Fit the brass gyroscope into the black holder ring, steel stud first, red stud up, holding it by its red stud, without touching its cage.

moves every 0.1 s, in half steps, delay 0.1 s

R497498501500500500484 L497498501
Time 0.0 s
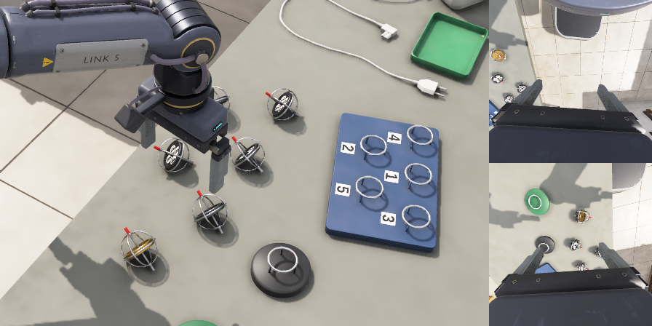C550 R491713426500600500421500561110e424633390 L405697479500600500421500562110e327628475

R483508508496500495500 L494498501
R461522519488498489468 L492500504
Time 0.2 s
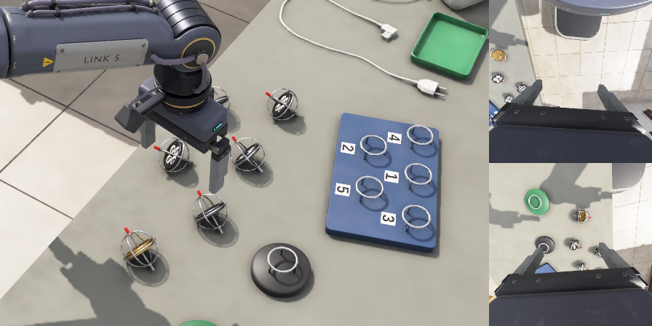C550 R491714426501600499421501562110e424633390 L405696479500600500421500562110e327628475

R438538531479496481500 L486500507
R428548536474494478465 L483500510
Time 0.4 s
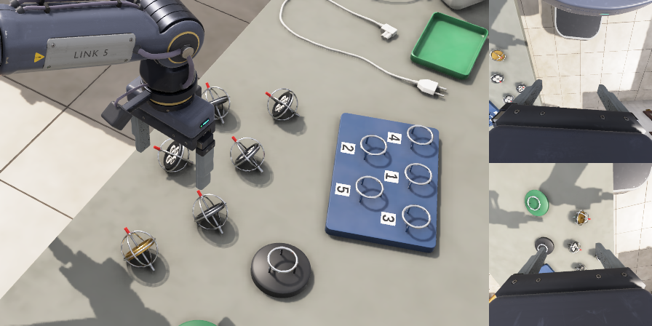C550 R485718429507599492421510560083e421632390 L404697480500600500421500562110e326628475

R429552534474494475500 L479498513
R435554531472494474478 L477498516
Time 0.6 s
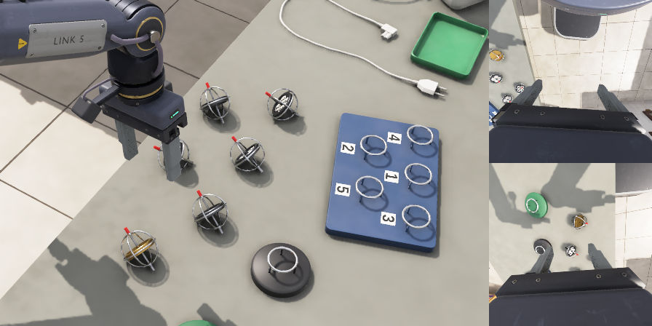C550 R478723433515597483421523557063e420631392 L402697481500600500421500562110e325628476

R442554529472496474500 L473498518
R448554523471496475482 L473500518
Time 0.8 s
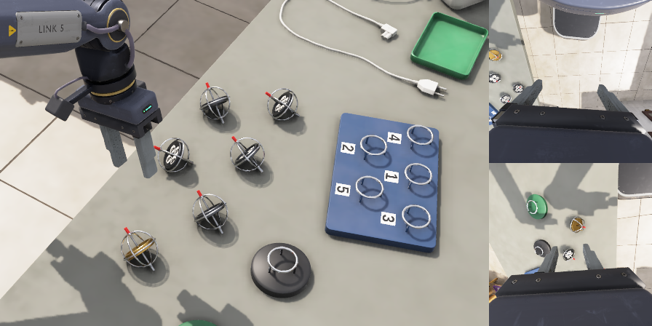C550 R472729436525593473423536552047e421632397 L400697483500600500421500561110e322627476

R456554519471496475500 L474498517
R462554513469494474500 L478498514
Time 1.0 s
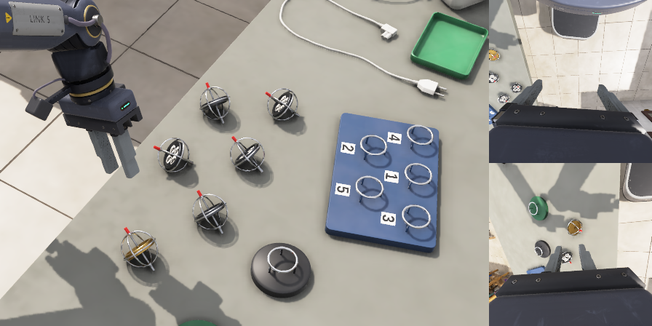C550 R467735438533587464425548546031e423633405 L397697485500600500421500562110e320627477

R473550508472494474500 L482498512
R481550504472494474500 L486500507
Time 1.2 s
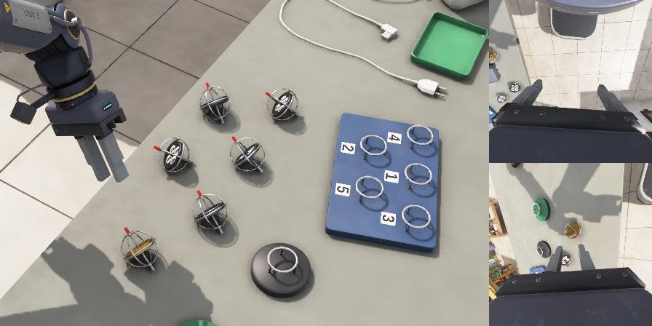C550 R465740439542579456429559539031e424635415 L396697487500600500421500561110e319627477

R487548498474496475500
R493548496474496475500
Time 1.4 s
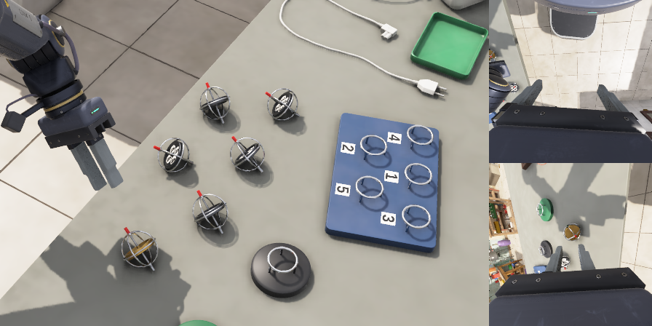C550 R463745439550571450435569532031e424639425 L395697487500600500421500562110e318627477

R500544493477496480500 L498498499
R503536492481496485500
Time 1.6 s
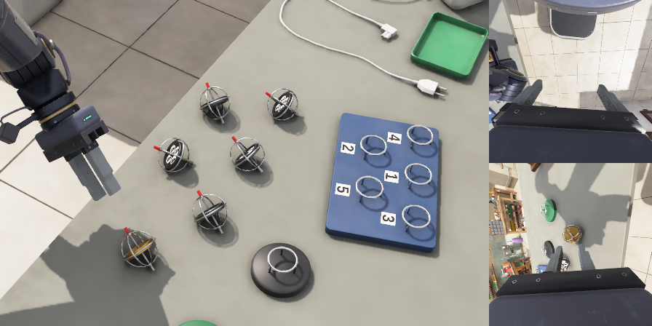C550 R463750438556562445440576524031e425644435 L395697487500600500421500562110e318627477

R503524492490498491500
R501512496
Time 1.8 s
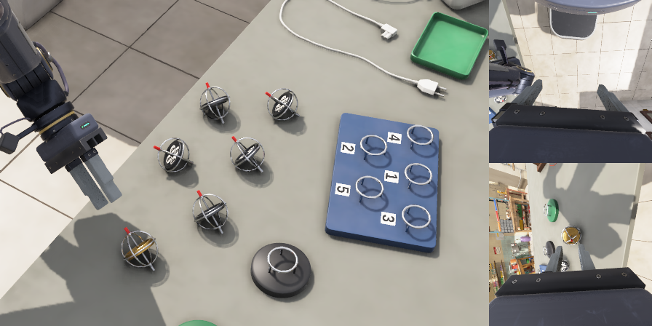C550 R464753438558557442443579520031e425648440 L395697487500600500421500562110e318627477

R499504497
hold
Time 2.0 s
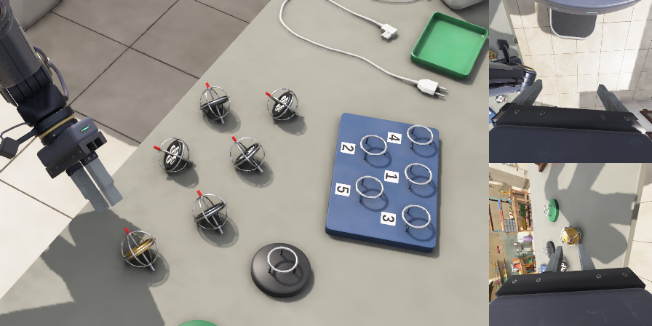C550 R464754438559557442443580520031e425648441 L395697487500600500421500562110e318627477

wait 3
R498498499
R498496499 L497498498
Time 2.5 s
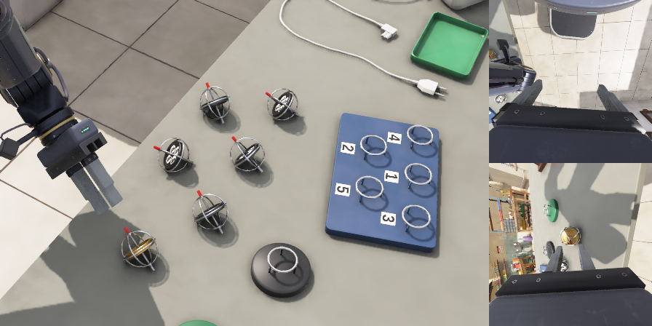C550 R464754437559557442443579520031e425648440 L395697487500600500421500562110e318627477

hold
hold
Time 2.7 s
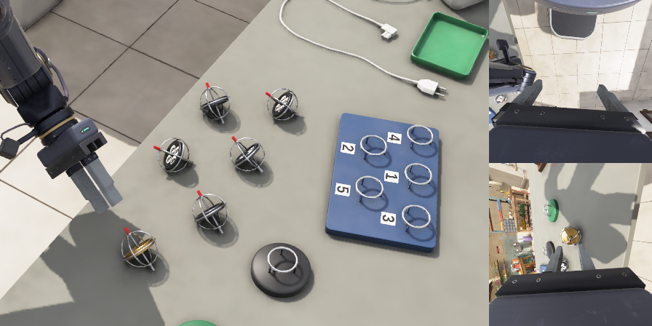C550 R464754437559557442443579520031e425648440 L395696487500600500421500562110e318627477

hold
R506506492
R513514485
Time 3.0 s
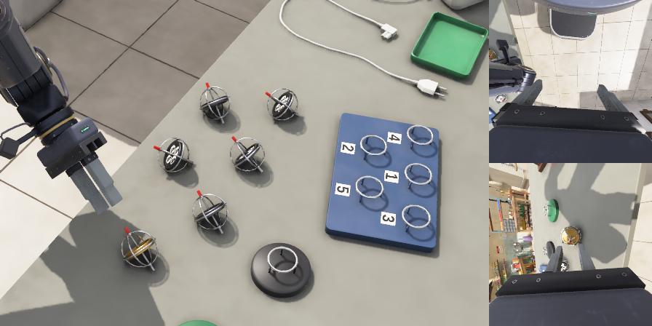C550 R464754437559557442443579520031e425648440 L395696487500600500421500562110e318627477

R520520477
R520520477
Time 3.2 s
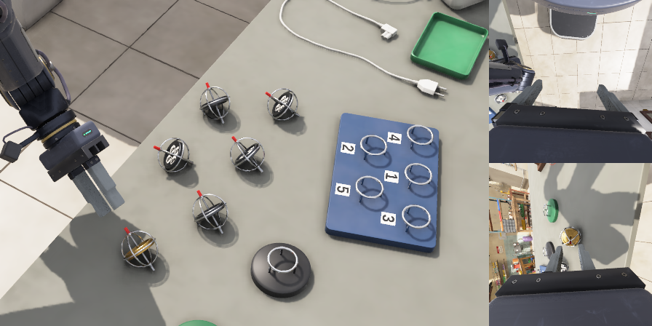C550 R466755436559557442443579520031e427650441 L395696487500600500421500562110e318627477

R518516481
R514512483
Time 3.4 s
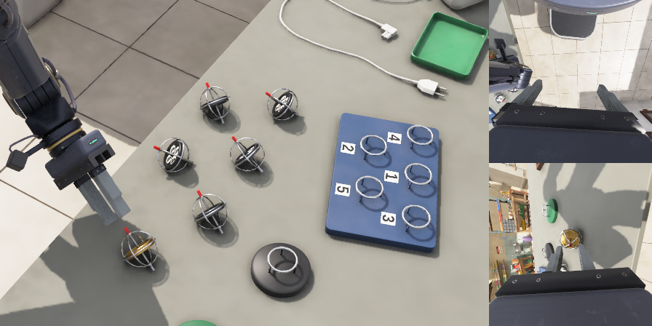C550 R468758433559557442443579520031e428651441 L395697487500600500421500562110e318627477

R511510488
R506506492
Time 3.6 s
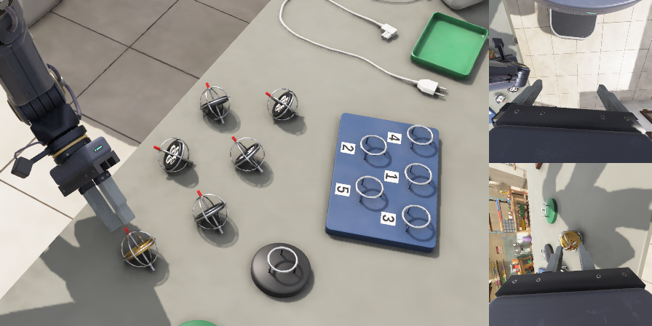C550 R470759432559557442443579520031e429652441 L395696487500600500421500562110e318627477

R503502495
R499500497
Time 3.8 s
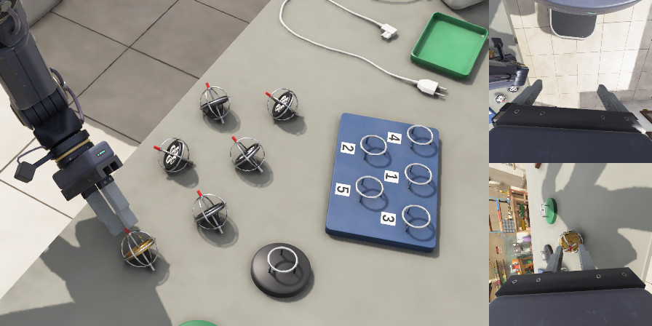C550 R470760431559557442443579520031e429652441 L395696487500600500421500562110e318627477

hold
R497498501500500500470
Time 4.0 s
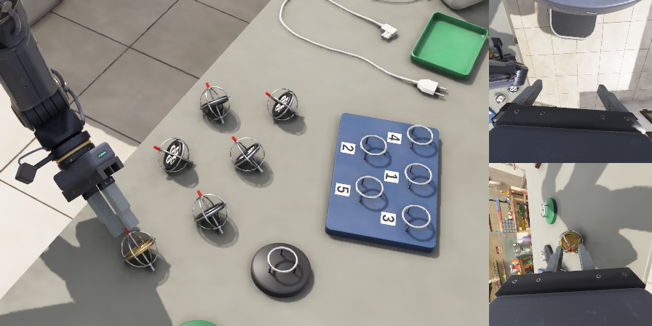C550 R470760431559557442443579520031e429652441 L395696487500600500421500562110e318627477

hold
hold
hold
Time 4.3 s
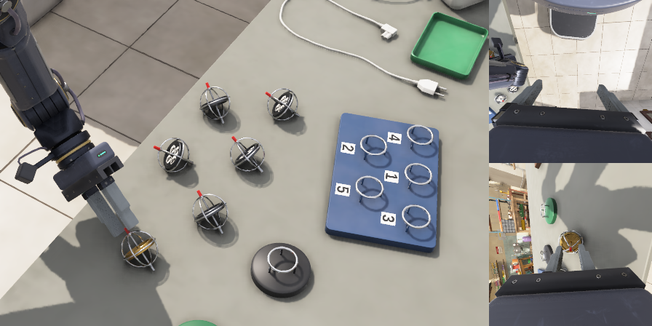C550 R470760431559557442443579520031e429652441 L395696487500600500421500562110e318627477

hold
hold
